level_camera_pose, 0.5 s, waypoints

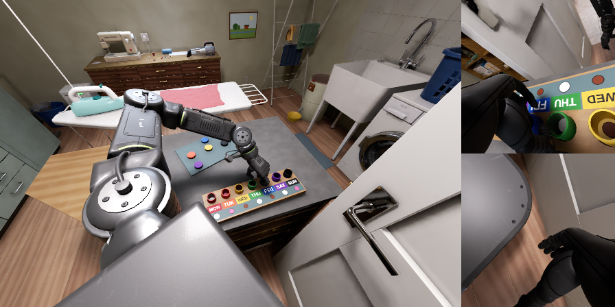R 168 1007 -281, -31 87 -39, 67 48 57, 81, tips 13 -10 103, 18 89 104, 3 90 105, -11 90 102, -24 88 86. L 103 514 335, 0 100 0, -80 0 60, 17, tips 15 -19 91, 14 -60 92, 5 -36 58, -8 -34 53, -18 -34 47. Base. Head 48 47. Camera 1362, 0 73 68, 100 0 0
R542752180469587461567548557081t500500500i500500500m500500500r500500500l500500500 L526629334500600500420500560017t500500500i500500500m500500500r500500500l500500500 B500500500 E500500

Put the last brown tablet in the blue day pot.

L543626334t500501500m500500504r500500503l500501502
